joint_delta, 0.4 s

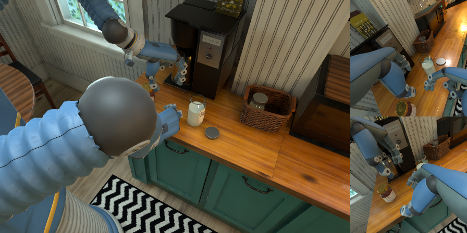R joints 112 -6 30 107 159 -40 -140, 582 225 993, -10 77 -62, 99 11 -3, 96, tips 27 14 198, 42 136 200, 11 136 199, -19 65 107. L joints 128 47 40 125 49 56 -79, 658 294 1101, 13 -2 -99, -98 -14 -13, 76, tips 26 -24 198, 42 -126 200, 11 -126 200, -18 -65 106. Torso joints 381. Camera 448 -439 1768, 21 62 -76, 96 -29 3

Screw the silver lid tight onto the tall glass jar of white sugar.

R603496408595510505531501t500500500i500500500m500500500r500500500 L450361589410564622677499t500500500i500500500m500500500r500500500
